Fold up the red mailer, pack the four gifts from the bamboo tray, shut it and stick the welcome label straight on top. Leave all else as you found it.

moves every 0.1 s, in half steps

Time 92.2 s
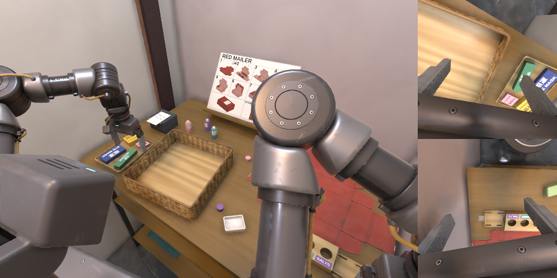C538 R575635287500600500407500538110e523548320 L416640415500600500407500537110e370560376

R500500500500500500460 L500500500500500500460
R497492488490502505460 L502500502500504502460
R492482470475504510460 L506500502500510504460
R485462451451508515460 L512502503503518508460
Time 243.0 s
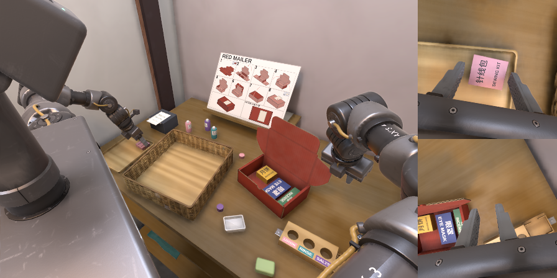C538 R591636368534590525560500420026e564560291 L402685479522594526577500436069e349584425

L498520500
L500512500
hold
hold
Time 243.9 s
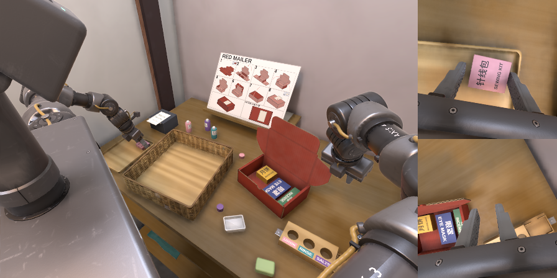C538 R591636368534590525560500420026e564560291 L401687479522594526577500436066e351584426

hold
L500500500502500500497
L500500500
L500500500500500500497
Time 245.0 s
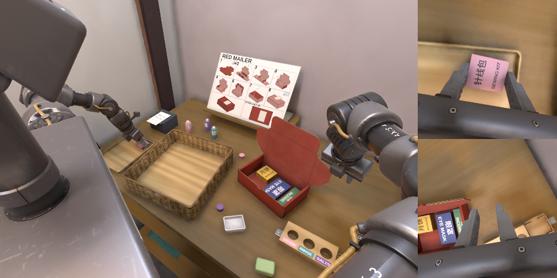C538 R591636368534590525560500420026e564560291 L401687479522594527577500436056e351584426

L500452498
L500426500
L504412498
L523400488
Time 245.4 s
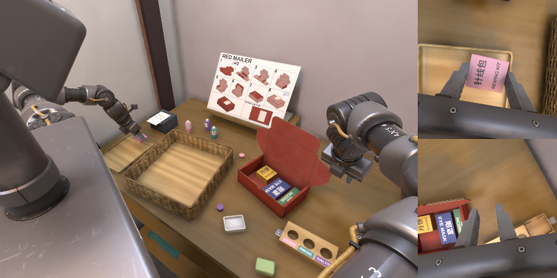C538 R591636368534590525560500420026e564560291 L401674479522594527577500436056e345583422

L548402475498502500500
L583424456498504500500
L610450440500506500500
L626470431500508500500
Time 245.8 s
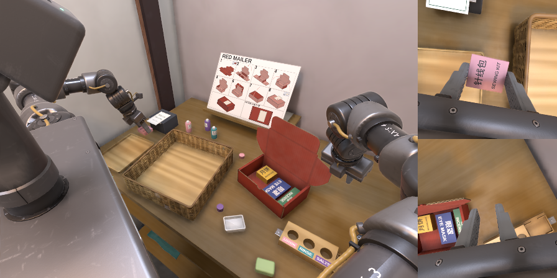C538 R591636368534590525560500420026e564560291 L416659471523594526575500434056e348581424

L630478431500508500500
L630486433498506500500
L632492435498506500500
Re500498500 L632496437500508500500e626482562
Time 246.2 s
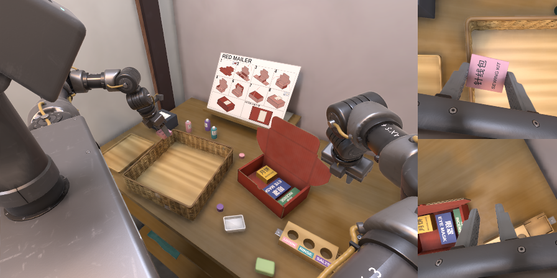C538 R591636368534590525560500420026e564560291 L442655458524594525572500431056e366579436

L632498439500508500500e638476555
L632496439500506500500
L630498435498506500500
L630496437500506500500
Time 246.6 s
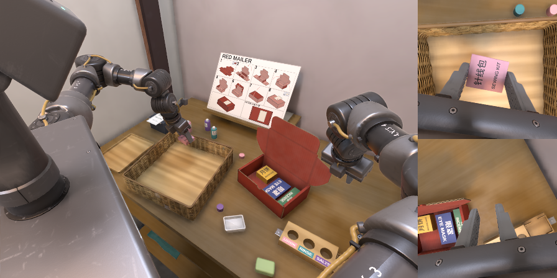C538 R591636368534590525560500420026e564560291 L468655445525594524569500428056e395575446

L632496437500506500500e661484507
L632500437500508500500e658472493
L632502435500508500500e655472479
L630506433500506500500e644486470
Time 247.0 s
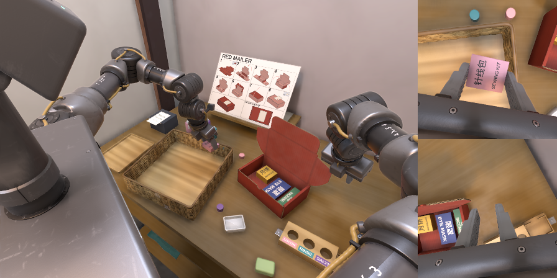C538 R591636368534590525560500420026e564560291 L495655433526594523565501424056e427571445

L628512431500506498500e638502461
L626518431500506498500
L622526432500508500500
L618532434500506500500
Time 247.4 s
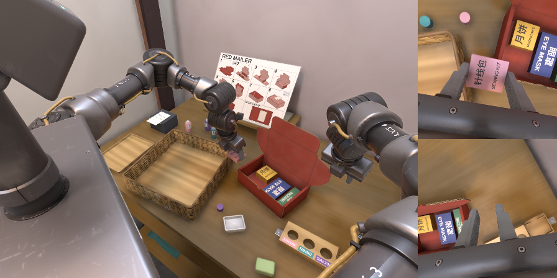C538 R591636368534590525560500420026e564560291 L520659419527594522562500422056e455573435

L606542439500506498500
L573562457
L535582480
L508586495
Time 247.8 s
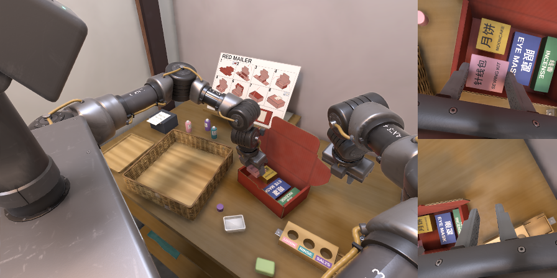C538 R592636367534590525560500420026e564560291 L536671409527594521560500420056e470582425

L498576502
L496560504
L498546502500502500500
L500536500
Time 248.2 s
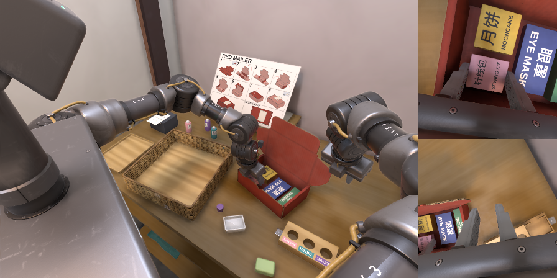C538 R591636368534590525560500420026e564560291 L536684409528594520560500420056e470591424

L500532500
L498520500
hold
hold
